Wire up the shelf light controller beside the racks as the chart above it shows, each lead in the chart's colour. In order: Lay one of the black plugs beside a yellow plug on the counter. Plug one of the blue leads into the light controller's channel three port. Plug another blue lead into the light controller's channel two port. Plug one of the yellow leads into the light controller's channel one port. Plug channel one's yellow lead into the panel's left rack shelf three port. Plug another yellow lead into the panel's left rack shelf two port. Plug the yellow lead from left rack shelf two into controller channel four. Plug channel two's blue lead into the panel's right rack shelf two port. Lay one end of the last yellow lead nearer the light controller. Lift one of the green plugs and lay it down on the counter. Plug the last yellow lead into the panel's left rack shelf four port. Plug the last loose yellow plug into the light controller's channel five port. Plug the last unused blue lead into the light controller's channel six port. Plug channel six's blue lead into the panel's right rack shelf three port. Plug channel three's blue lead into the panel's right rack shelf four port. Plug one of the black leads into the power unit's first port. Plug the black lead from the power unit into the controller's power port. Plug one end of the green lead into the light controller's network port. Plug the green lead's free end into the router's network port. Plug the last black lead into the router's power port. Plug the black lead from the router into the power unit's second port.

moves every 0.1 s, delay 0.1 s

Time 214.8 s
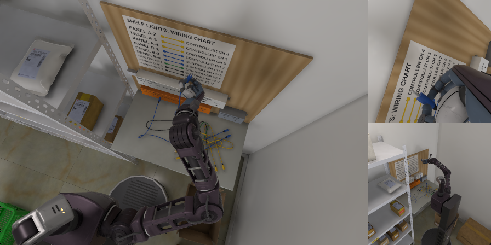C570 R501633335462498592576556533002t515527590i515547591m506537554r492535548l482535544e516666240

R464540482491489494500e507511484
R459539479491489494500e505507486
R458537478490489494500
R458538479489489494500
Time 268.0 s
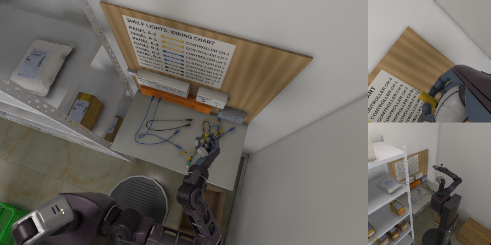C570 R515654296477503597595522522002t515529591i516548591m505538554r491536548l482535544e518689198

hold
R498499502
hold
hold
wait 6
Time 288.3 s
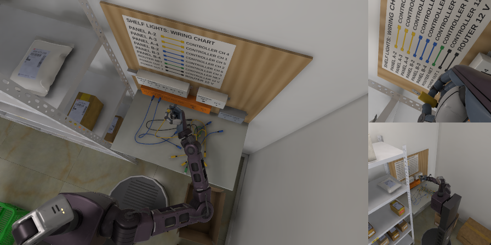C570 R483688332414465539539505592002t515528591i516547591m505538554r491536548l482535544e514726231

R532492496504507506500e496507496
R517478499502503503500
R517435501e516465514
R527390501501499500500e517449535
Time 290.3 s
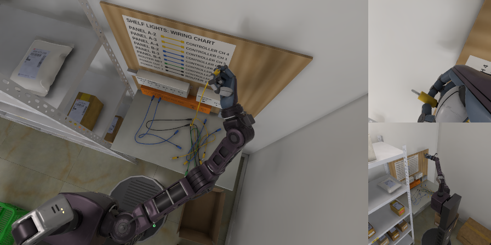C570 R518614330422455544548504588002t515528591i516547592m505538554r491536548l482535544e512688261

hold
hold
hold
hold
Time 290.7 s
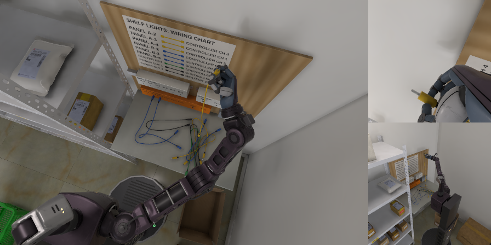C570 R518614330422455544548504588002t515528591i516547592m505538554r491536548l482535544e512688261

hold
hold
hold
hold
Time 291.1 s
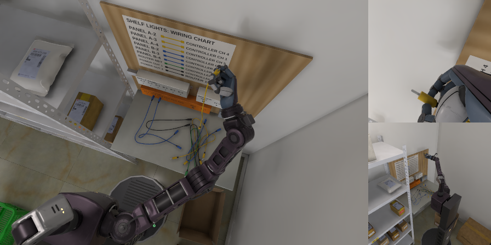C570 R518614330422455544548504588002t515528591i516547592m505538554r491536548l482535544e512688261

hold
hold
hold
hold
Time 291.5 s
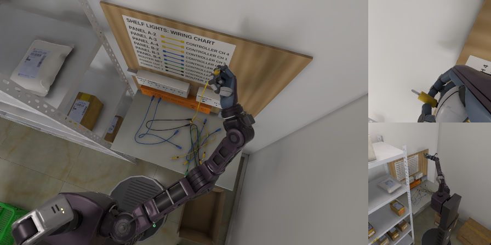C570 R518614330422455544548504588002t515528591i516547592m505538554r491536548l482535544e512688261

hold
hold
hold
Rt501504498
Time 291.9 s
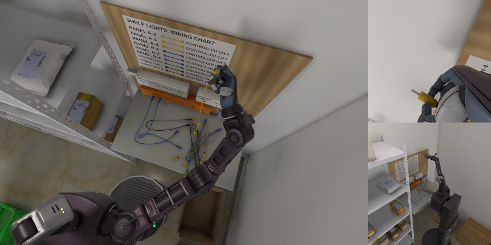C570 R518614330422455544548504588002t515528591i516547592m505538554r491536548l482535544e512688261

hold
hold
hold
hold
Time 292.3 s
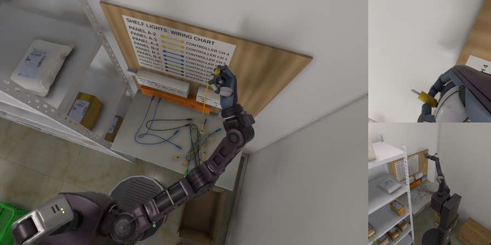C570 R518614330422455544548504588002t515528590i516547592m505538554r491536548l482535544e512688261

hold
hold
hold
hold
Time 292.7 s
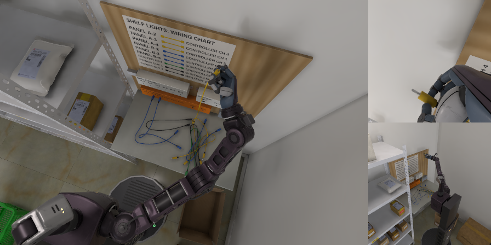C570 R518614330422455544548504588002t515528590i516547592m505538554r491536548l482535544e512688261

hold
hold
hold
hold
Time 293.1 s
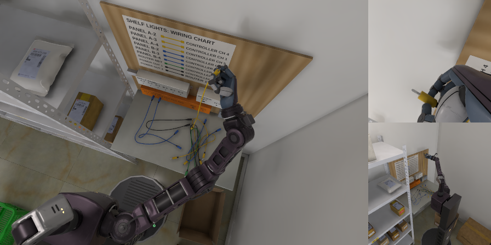C570 R518614330422455544548504588002t515528590i516547592m505538554r491536548l482535544e512688261

hold
hold
hold
hold
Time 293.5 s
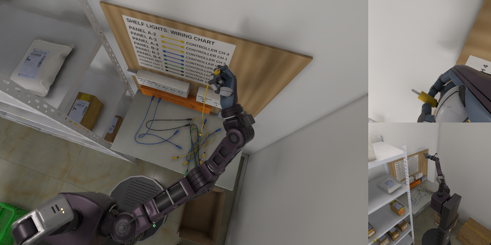C570 R518614330422455544548504588002t515528590i516547592m505538554r491536548l482535544e512688261

hold
hold
hold
hold
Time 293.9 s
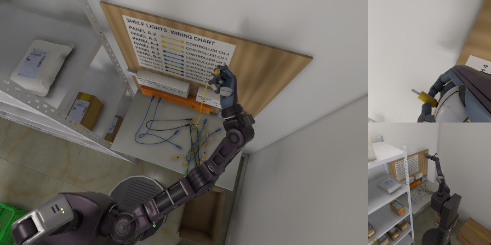C570 R518614330422455544548504588002t515528590i516547592m505538554r491536548l482535544e512688261

hold
hold
hold
hold
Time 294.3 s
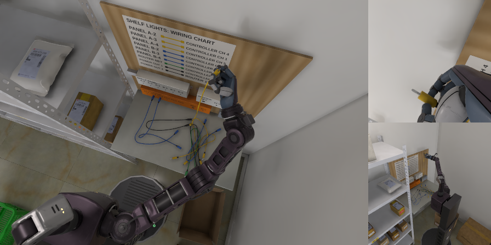C570 R518614330422455544548504588002t515528590i516547592m505538554r491536548l482535544e512688261

hold
hold
hold
hold
